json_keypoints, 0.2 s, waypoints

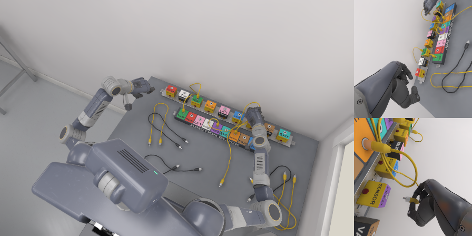R 736 -260 135, 88 -24 -42, 33 92 18, 2, tips 17 34 106, 18 57 108, 6 45 63, -11 43 55, -22 42 50. L 524 286 228, 23 14 -96, -76 64 -9, 10, tips 17 -29 106, 17 -65 108, 6 -43 74, -10 -40 66, -21 -39 59. Base. Camera -15 -200 1236, 42 24 -87, 45 -89 -3
{"right": {"points": [630.5, -231.7, 184.6, 732.2, -270.2, 132.6, 739.5, -250.0, 136.6], "thumb": [17.1, 34.4, 106.1], "index": [18.4, 57.4, 107.9], "middle": [6.2, 45.1, 62.6], "ring": [-10.6, 43.2, 55.2], "little": [-22.4, 42.4, 50.4]}, "left": {"points": [495.7, 268.6, 343.6, 512.3, 295.6, 226.8, 535.4, 276.1, 229.5], "thumb": [17.4, -28.8, 106.4], "index": [17.5, -65.1, 107.5], "middle": [6.5, -43.2, 73.9], "ring": [-10.1, -39.9, 65.9], "little": [-21.4, -39.0, 59.2]}, "base": [0.0, 0.0, 0.000]}

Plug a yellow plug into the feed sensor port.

{"right": {"points": [630.4, -231.5, 182.3, 732.5, -269.3, 130.8, 739.2, -250.8, 134.4], "thumb": [19.0, 45.6, 101.0], "index": [20.4, 47.4, 102.9], "middle": [6.2, 44.3, 62.5], "ring": [-10.8, 43.4, 54.9], "little": [-21.4, 42.3, 50.6]}, "left": {"points": [496.1, 268.9, 344.1, 512.3, 296.2, 227.3, 536.2, 276.0, 230.1], "thumb": [17.1, -29.1, 106.0], "index": [17.0, -65.4, 107.5], "middle": [6.4, -43.2, 73.5], "ring": [-10.5, -39.9, 65.4], "little": [-21.1, -39.0, 59.2]}, "base": [-0.4, 0.2, 0.000]}
